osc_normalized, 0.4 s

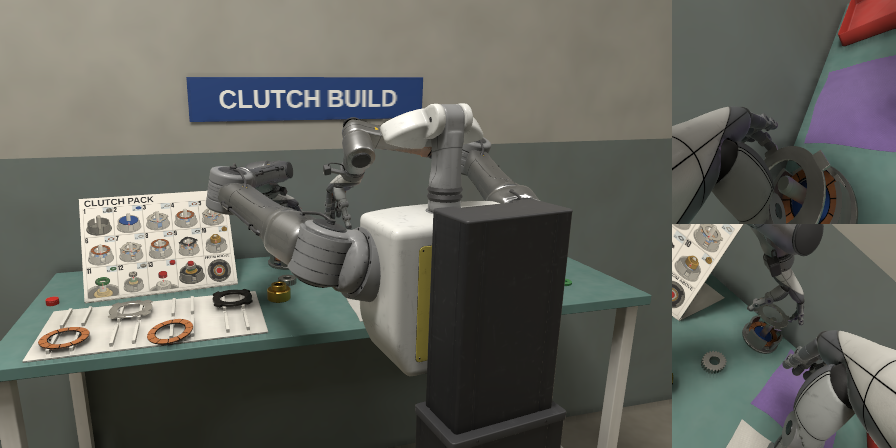R 562 15 212, 0 0 -100, 100 0 0, 104, tips 9 -10 133, 25 112 135, 7 113 135, -11 113 131. L 834 79 123, 4 -4 -100, -59 81 -6, 104, tips 7 25 126, 27 -137 122, 7 -110 137, -15 -140 120. Base. Camera -757 542 564, 90 -36 -25, -37 -93 0

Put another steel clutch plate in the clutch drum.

[0.000, -0.005, 0.000, 0.000, 0.000, 0.000, -1.00, 0.000, 0.000, 0.000, 0.000, 0.000, 0.000, 0.000, 0.000, 0.000, 0.000, 0.000, 0.000, 0.083, -0.061, -0.290, 0.000, 0.000, 0.000, -1.00, 0.000, 0.000, 0.000, 0.000, 0.000, 0.000, 0.000, 0.000, 0.000, 0.000, 0.000, 0.000, 0.000, 0.000, 0.000]
